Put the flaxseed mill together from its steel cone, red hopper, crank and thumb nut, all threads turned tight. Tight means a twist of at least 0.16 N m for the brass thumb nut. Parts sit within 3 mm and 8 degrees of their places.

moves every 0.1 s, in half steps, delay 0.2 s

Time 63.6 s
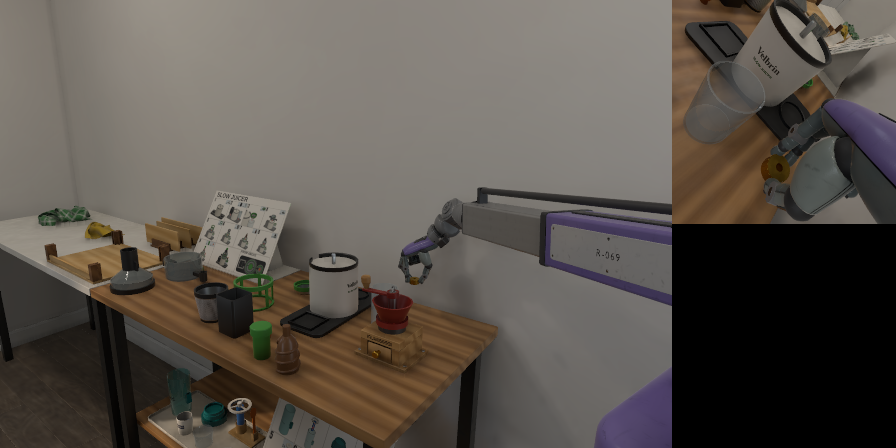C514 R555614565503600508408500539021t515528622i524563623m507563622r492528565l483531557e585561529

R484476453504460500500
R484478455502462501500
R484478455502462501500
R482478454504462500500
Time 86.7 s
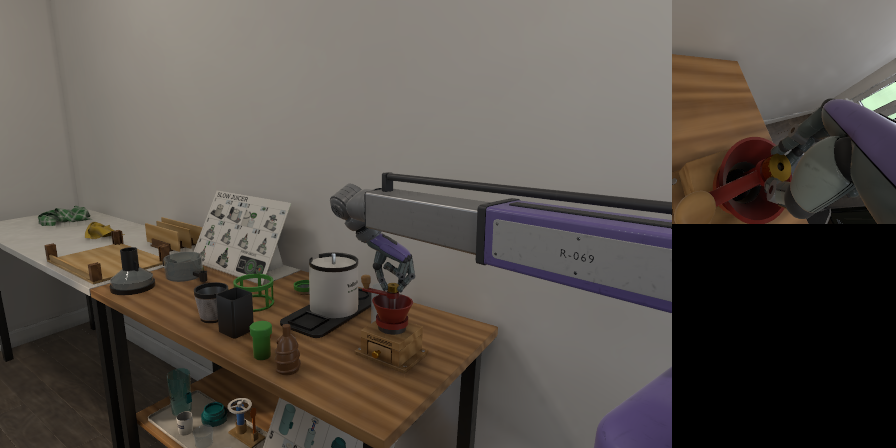C514 R534601513498600496600502490020t514529622i523564623m506564622r492529563l483531556e522549494

Rt504512497i499493499m500495499
Rt500499500i500499500m500499500r500500499
Ri500501500m500501500r500500499
R500498500r499500500
Rt501500500i500501500m500501499r499500500
Rt501499500i500501500r500501500
Rt501495500i500506500m500504500r500500501l500500501
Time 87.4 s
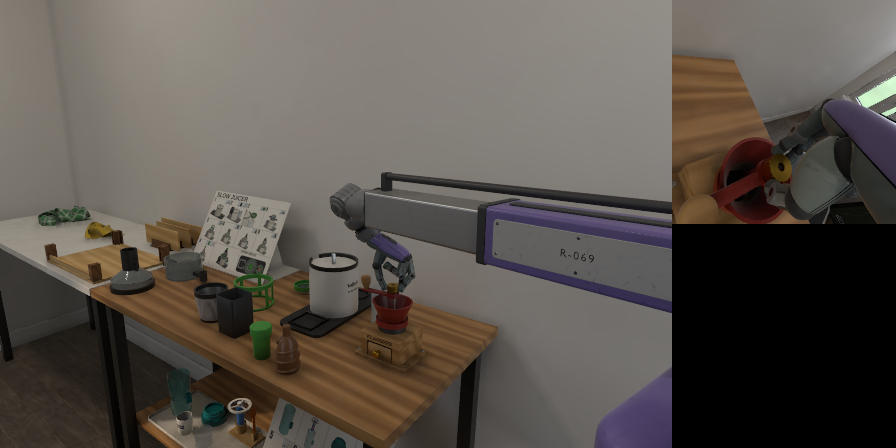C514 R534601514498600496600502490024t513527622i524566623m506566623r492529564l483531556e522549494

Ri500510500m500507500r500500505l500500502
Rt501497499i500505499r500499507l500500506
Ri500500499m500502500r499501509l500501510
Rt501501500r499502508l500501507
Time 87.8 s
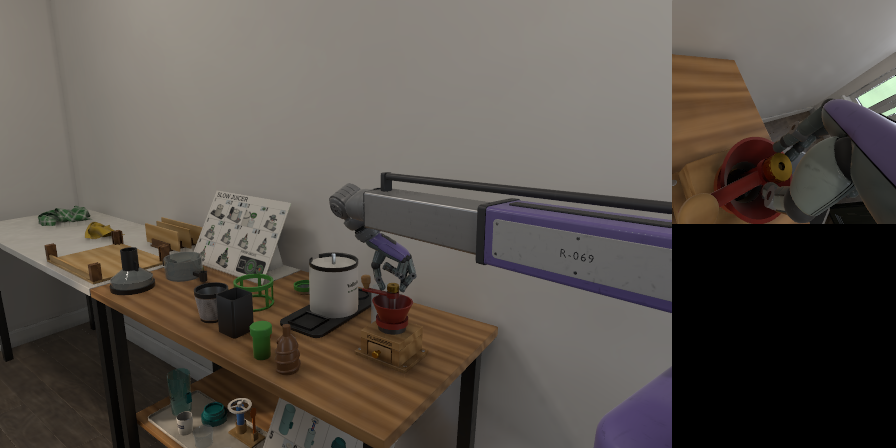C514 R533601514498600496600501490036t514523622i524574624m506572623r492529568l483531559e522549494

Rl499501505
R503498499500486500500
R503498499500462500500r500501502l500501505
R503498499501432498500
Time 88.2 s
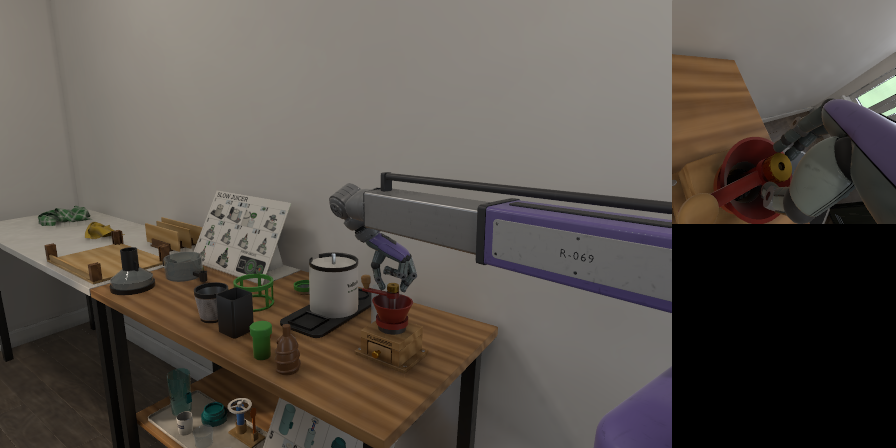C514 R534601514498600496600501494033t515524622i524572623m506572623r491530576l482532567e522549494

R501498498503408499500
R501498498504392497500l500500501
R502496496504386497500
R502496496504384497500
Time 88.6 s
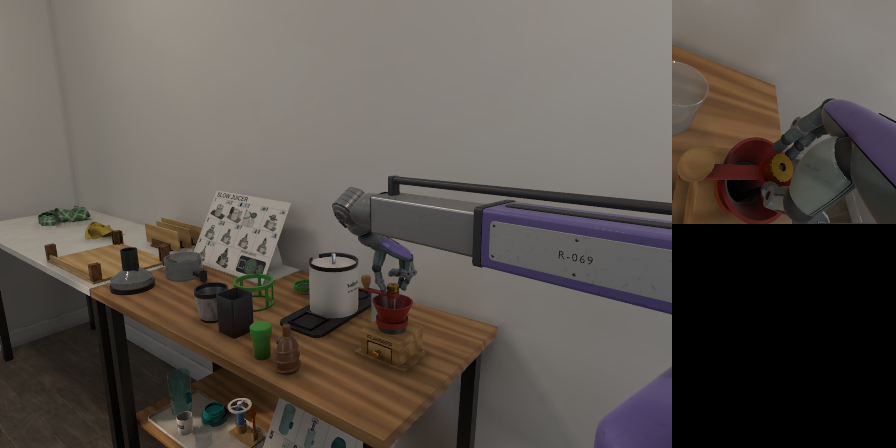C514 R533601514502600496586500551033t515524622i524572623m506572623r491531578l482532570e526549479

R501496498504386497500
R501498498505386498500
R502498496504388500500
R504496497503386499500
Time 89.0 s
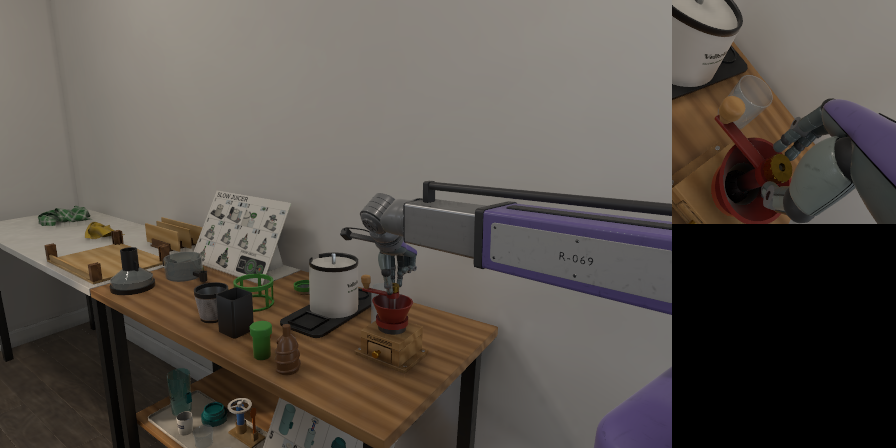C514 R533601514506600500522498598033t515524622i524572623m506572623r491531578l482532570e543550465

R503496499503386499500
R504496500502386501500
R504498500502388501500
R504496500502388501500
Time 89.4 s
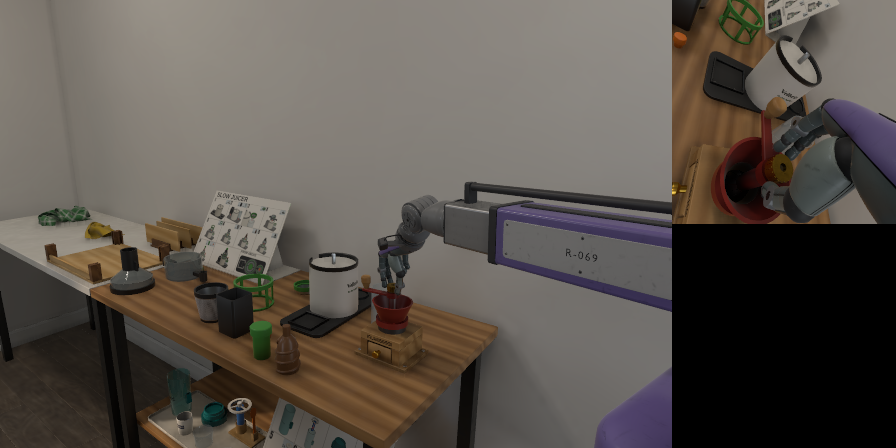C514 R533601513506600506444498583033t515524622i524572623m506572623r491531578l482532570e561550467

R502496501502386501500
R502496501500384500500
R502498501500384500500
R502496501498386499500
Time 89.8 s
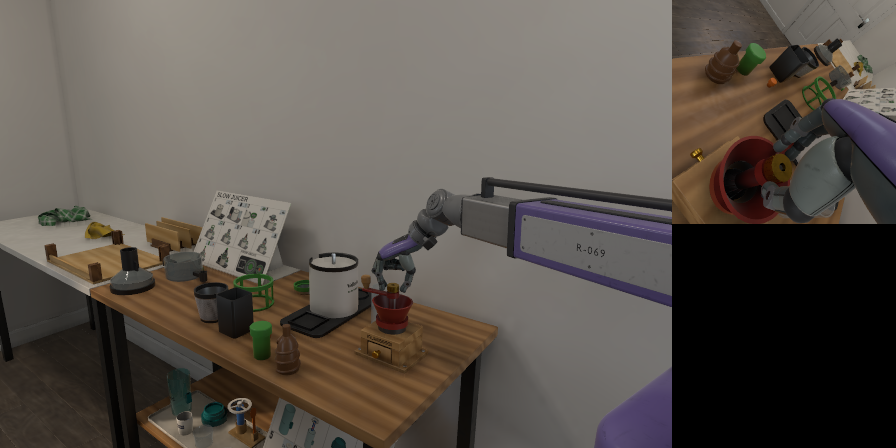C514 R533601513501599511402499518033t515524622i524572623m506572623r491531578l482532570e570550483

R502496501499386497500
R504496502499386497500
R504498502499386497500
R502498501499394497500
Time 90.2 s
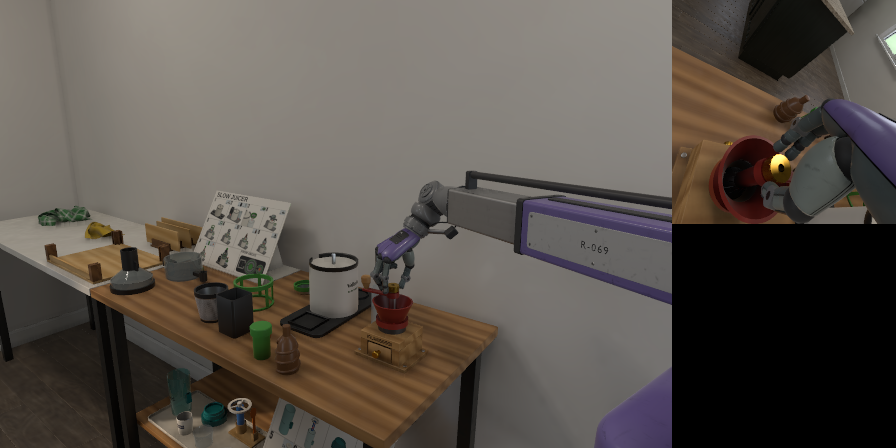C514 R533601513495599510420502441033t515524622i524572623m506572623r491531578l482532570e565549504

R502498501500412496500
R501496498497440496500
R501496498497472496500
hold
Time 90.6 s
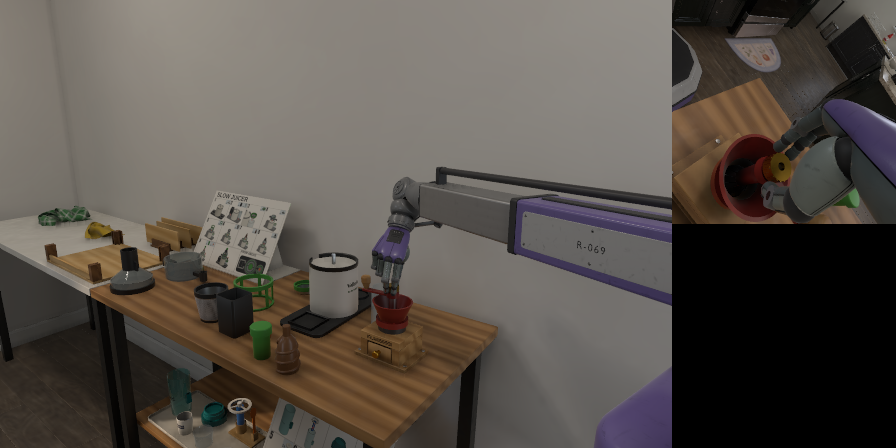C514 R534601513491599506470503405033t515524622i524572623m506572623r491531578l482532570e553549515

hold
R503498499500500500500t500502500i500499500m500499500
Rt500505500i500496500m500496500
Rt500505500i500496500m500496500
Rt500505500i500496500m500496500
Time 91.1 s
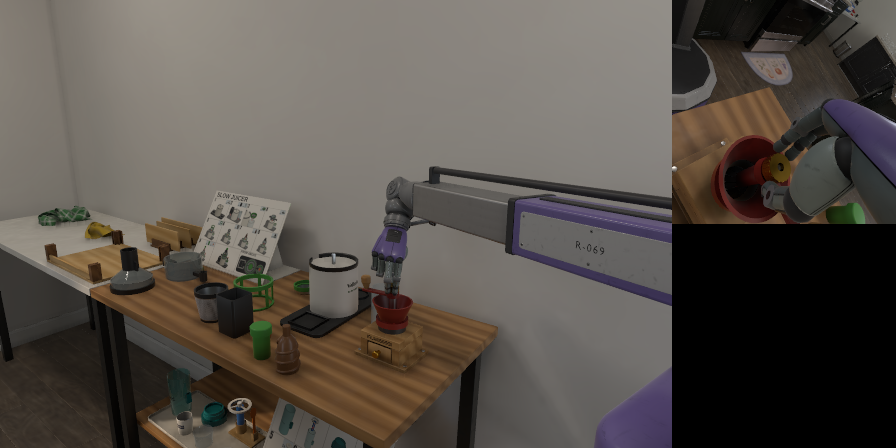C514 R534601513492600505473503404030t515526622i524571623m506571623r491531578l482532570e552549516

Rt500500499i500496500m500496500
Ri500496500m500496500
Rt500499500i500495500m500496500
Rt500501500i500499500m500501500
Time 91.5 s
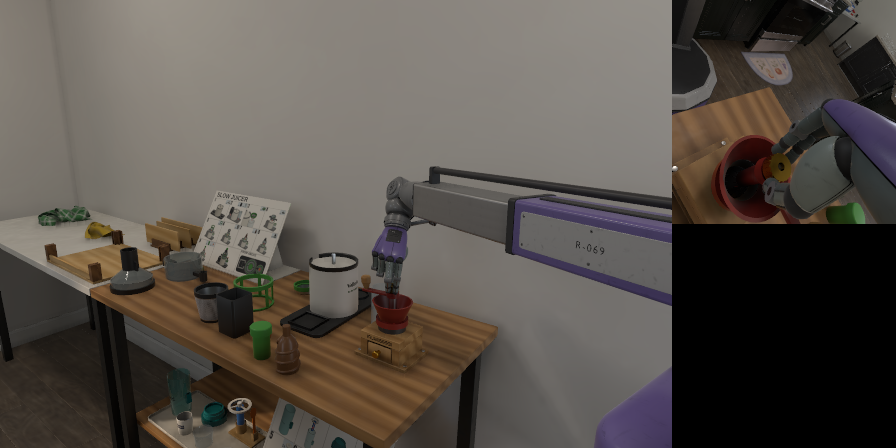C514 R534601513492600505473502404024t515527622i524566623m506566623r491531578l482532570e552549516

Rt501509498i499497499m500497499r500499498l501500499
Rt501517495i499492498m500493497r500499496l501499496
R501498498500504500500t501518494i499491497m500491496l502499496
R501498498499526502500t501513496i499492498m500494498r500499496l502499496
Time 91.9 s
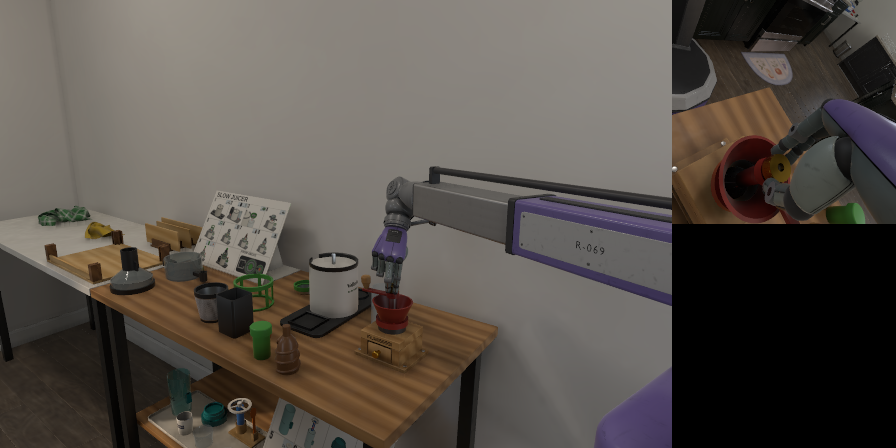C514 R534601513492600505473502404021t515529622i524565623m506564623r491531577l482532568e552549516

R501498498499552502500t501514496i498492498m500493498r500499496l501500496
R502498496499580502500t501515496r500499496l501499496
R501498498500600504500t502515495i498491498r500499496l501499496
R501498498500610504500t502517494m499492497r500499496l501500496
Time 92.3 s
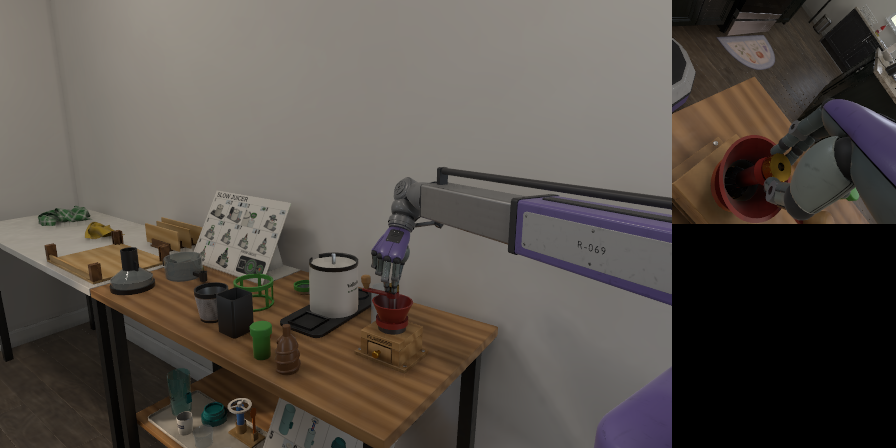C514 R534601513494600507443502418020t515529622i524564623m507564623r492530572l483531563e559549512

R501498498500612504500t503519494i499490498m499491497r500499496l500500497
R501498498500612504500t503520492i498489497m499490496r500499496
R499498497500612504500t503520493i498489497r500500496l500500498
R498498499500612504500r500500496
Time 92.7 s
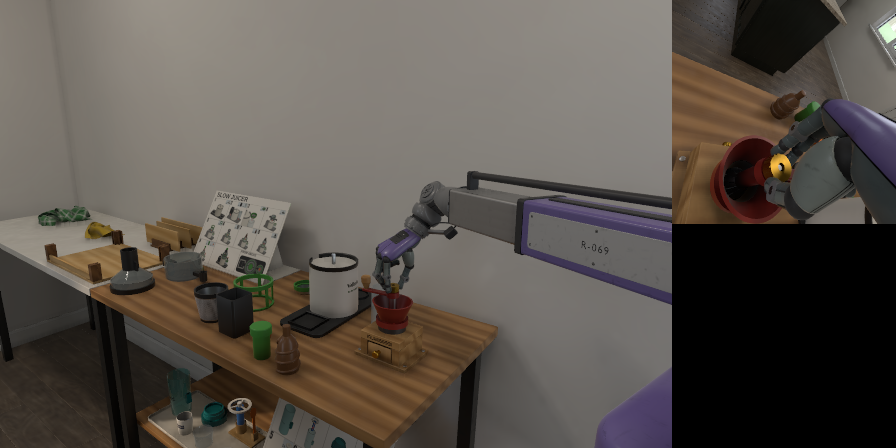C514 R534601513498600509401500484020t514529622i524564623m506564623r492528568l484530559e570550494

R500498500500612504500
R500498500501612503500
R500498500501614503500r500500497
R500498500501612503500
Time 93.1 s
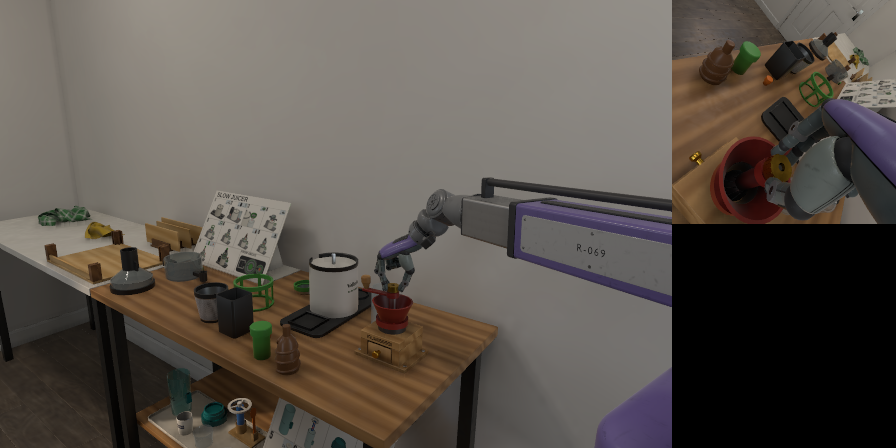C514 R534601513503600507420498560019t514529622i524564623m506564623r492528566l483531557e567550474

R500498500502612501500
R500498500502610501500
R500498500502612501500
R502498501500612500500
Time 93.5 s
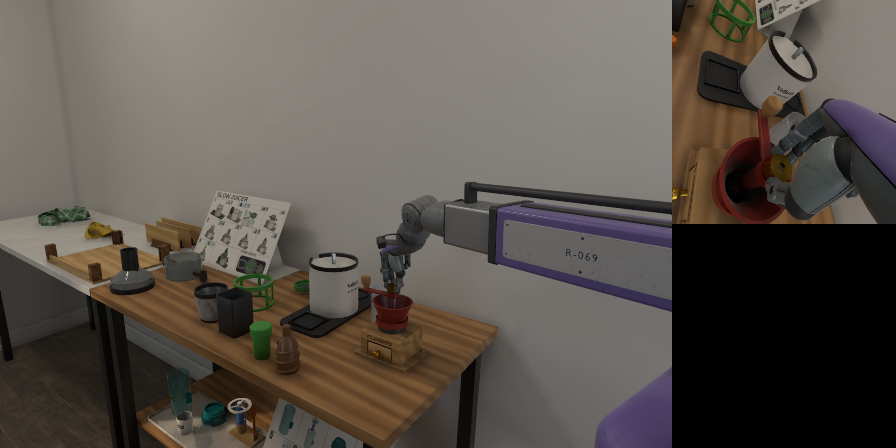C514 R533601513504600502487498599019t514529621i524564623m506564623r492528565l483531556e553550464

R502498501500614500500
R502498501498612499500t505520493r500501498
R502498501497614501500
R502498501497614501500
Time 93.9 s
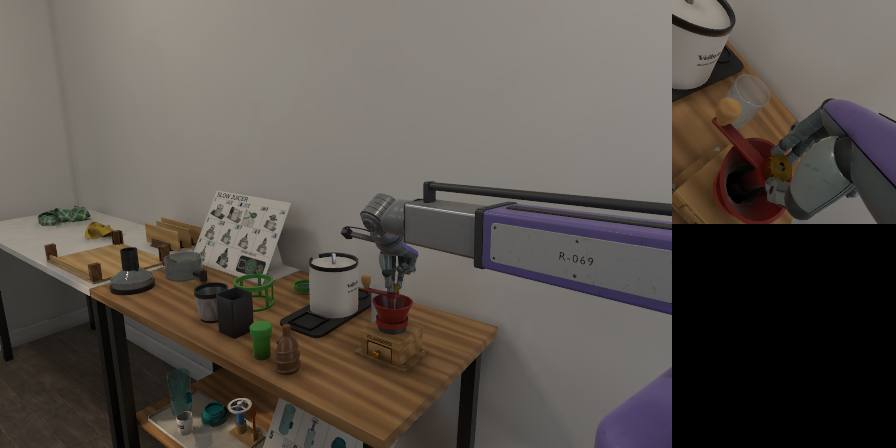C514 R534601513503600499562499578019t514529622i524564623m506564623r492528564l483531556e534550470

R502498501497610501500
R503498499496594500500
R503498499496576500500
R502498501496546498500
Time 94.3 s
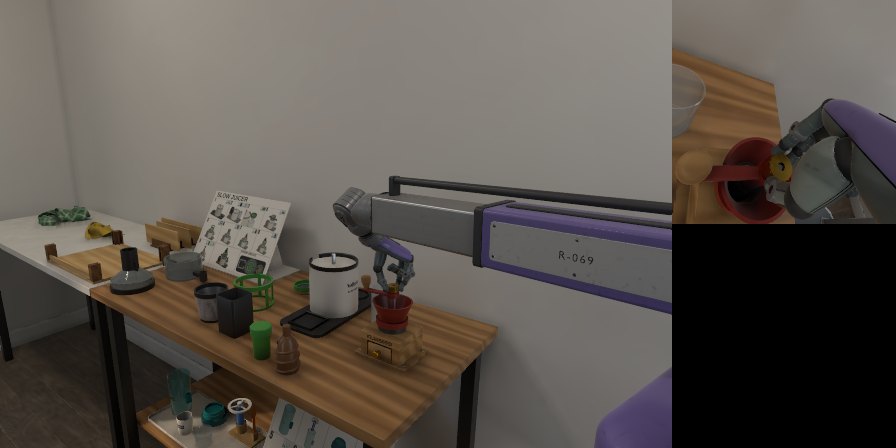C514 R534601513499600497599502515019t515529622i524564623m506564622r492529564l483531556e523549487

hold
hold
hold
Rt502510497i499494499m500495498r500500499
